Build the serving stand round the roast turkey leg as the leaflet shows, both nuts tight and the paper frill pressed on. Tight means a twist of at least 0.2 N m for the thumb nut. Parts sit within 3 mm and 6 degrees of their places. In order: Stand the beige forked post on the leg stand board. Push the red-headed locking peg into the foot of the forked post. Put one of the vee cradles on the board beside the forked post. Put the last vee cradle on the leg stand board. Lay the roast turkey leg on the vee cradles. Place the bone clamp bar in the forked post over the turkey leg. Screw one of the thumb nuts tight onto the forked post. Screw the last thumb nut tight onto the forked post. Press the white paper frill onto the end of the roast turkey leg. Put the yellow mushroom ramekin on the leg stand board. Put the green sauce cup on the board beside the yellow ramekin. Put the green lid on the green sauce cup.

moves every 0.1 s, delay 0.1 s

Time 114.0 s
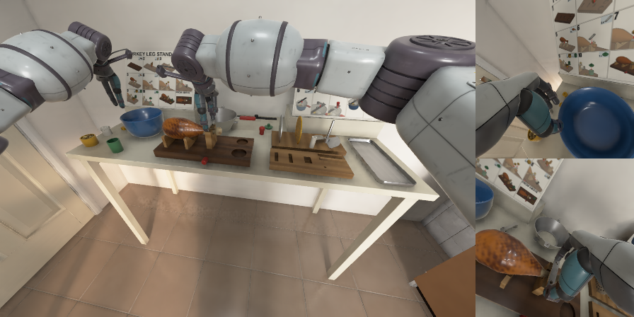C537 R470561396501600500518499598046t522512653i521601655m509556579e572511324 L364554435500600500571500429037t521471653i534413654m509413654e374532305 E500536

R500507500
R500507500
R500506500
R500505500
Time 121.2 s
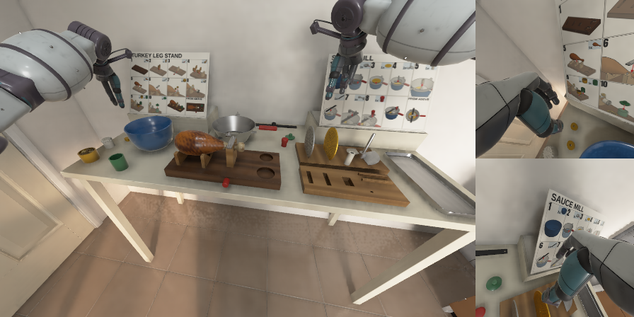C537 R589536405501600499577499564059t521504653i521612655m509554593e630506293 L364554435500600500571500429037t521471653i534413654m509413654e374531305 E500536

L499556499
L499553500500499500500e492524493
L500545500
L500533499
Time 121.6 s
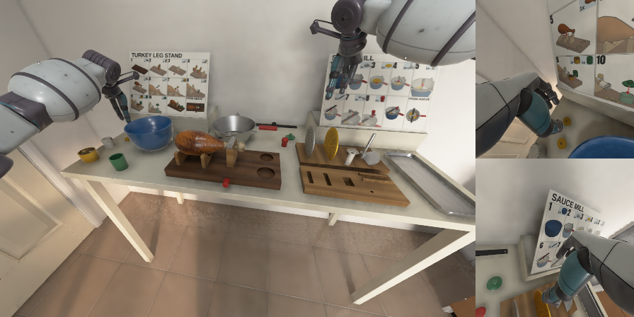C537 R589536405501600499577499564059t521504653i521612655m509554593e630506293 L363575434500600500571500430037t521471653i534413654m509413654e371541302 E500536

L501521499
L500511500
L500505500
hold
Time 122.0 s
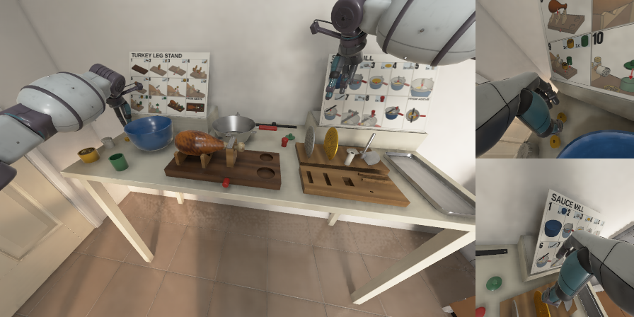C537 R589536405501600499577499564059t521504653i521612655m509554593e630506293 L363582434500600500571500430037t521471653i534413654m509413654e370545301 E500536

hold
hold
L500507500
L500515500
L500521500
